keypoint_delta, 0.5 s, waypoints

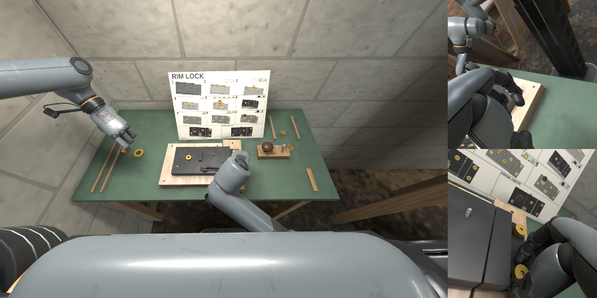R 49 545 267, 2 100 4, 35 -4 94, 23, tips 19 26 123, 25 64 125, 6 67 125, -14 43 57. L -358 445 314, 0 100 0, -83 0 55, 20, tips 17 -21 107, 26 -72 109, 6 -43 74, -13 -40 66. Base. Camera 1453, 0 84 55, 100 0 0

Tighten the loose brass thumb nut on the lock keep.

R507499496513501494479500508t497500500i501503500m500500500r500498508 L500500500496500503504500498t500500500i500500500m500500500r500500500 B500500500
